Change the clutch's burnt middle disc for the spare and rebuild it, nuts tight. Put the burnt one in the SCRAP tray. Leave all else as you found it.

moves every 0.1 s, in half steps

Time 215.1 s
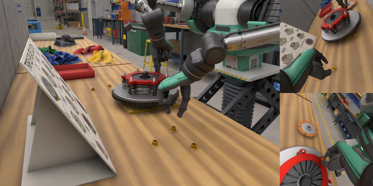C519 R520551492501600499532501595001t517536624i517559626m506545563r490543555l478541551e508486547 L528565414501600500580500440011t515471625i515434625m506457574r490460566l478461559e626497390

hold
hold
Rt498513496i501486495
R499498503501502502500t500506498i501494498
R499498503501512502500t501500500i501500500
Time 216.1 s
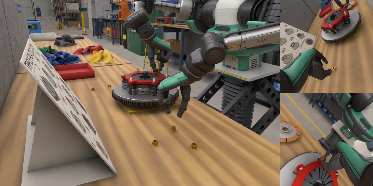C519 R520551492500600500586500551008t516532625i516563626m506545563r490543556l478541551e506488554 L528565414501600500580500440011t515471625i515434625m506457574r490460566l478461559e626497390

R498498501500608500500m500499504l500499503e494498581
R501500502499608498500t499499500i499500500m500499508r500498507l501498506
R498498501500608500500m500500505l500499504e507492595
R498498501500608500500i499499499r500500502l500500503
R500498500499606498500m500500502r500500502l500500502e521482591
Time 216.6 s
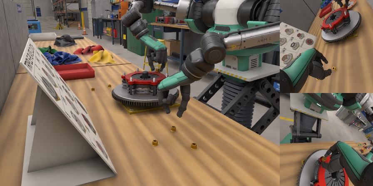C519 R520551492499600501590501457009t515530625i515563625m507544571r490541563l478540557e507486577 L528565414500600500580500440011t515471625i515434625m506457574r490460566l478461559e626497390

R501498502499606498500m500500502r500500502
R501498502500604500500m500500502e533466576
R501498502498600501500m500500502r500500502l500500501
R502498499498590501500e535436535
R504498498498582501500r500499501e538410502
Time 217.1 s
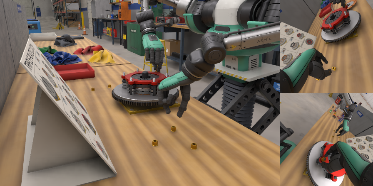C519 R520551492500600501523501403009t515530625i515564625m507544573r490541566l478540559e515476593 L528565414501600500580500440011t515471625i515434625m506457574r490460566l478461559e626497390

R504498498500570500500l501499501e544390471
R502498499500556500500
R501500502500546500500e539420455
R501498502500544500500e519466480
R504500503502554499500e486520508
